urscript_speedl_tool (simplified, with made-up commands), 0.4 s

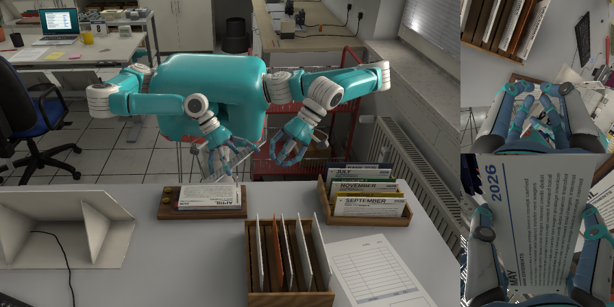R -1 632 845, 52 79 -34, 18 28 94, 126, tips 0 -82 118, 81 0 117, 0 81 117, -82 0 117. L 121 559 764, -54 81 -24, -16 -38 -91, 17, tips 0 15 123, 15 0 123, 0 -15 123, -15 0 123. Base. Camera 1583, -1 57 82, 100 2 0

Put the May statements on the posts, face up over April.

right: speedl(in_tool([0.128, 0.046, -0.026, -0.10, 0.86, 0.84]), a=5)
right: rq_move(0)
right: set_thumb([0.000, 0.000, 0.000])
right: set_index([0.000, 0.000, 0.000])
right: set_middle([0.000, 0.000, 0.000])
right: set_ring([0.000, 0.000, 0.000])
left: speedl(in_tool([0.063, 0.053, -0.011, -0.43, 0.26, -1.13]), a=5)
left: rq_move(220)
left: set_thumb([0.000, 0.000, 0.000])
left: set_index([0.000, 0.000, 0.000])
left: set_middle([0.000, 0.000, 0.000])
left: set_ring([0.000, 0.000, 0.000])
set_base([0.000, 0.000, 0.000])
